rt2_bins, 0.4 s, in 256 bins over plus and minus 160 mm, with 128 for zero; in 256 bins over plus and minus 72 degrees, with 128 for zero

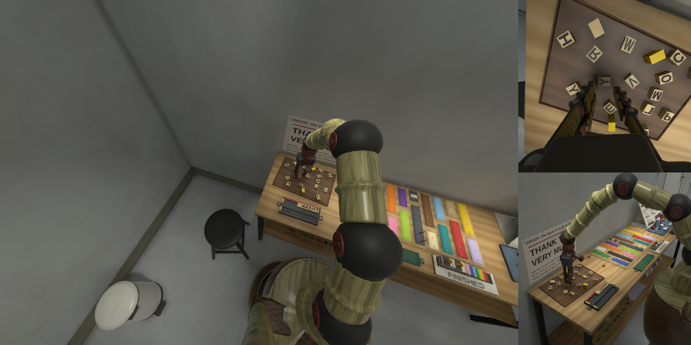R 658 119 68, 0 0 -100, 25 -97 0, 33. Base. Camera 47 212 956, 52 14 -84, 26 -96 0

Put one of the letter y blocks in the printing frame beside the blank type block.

0 129 128 106 129 128 128 224 128 128 128
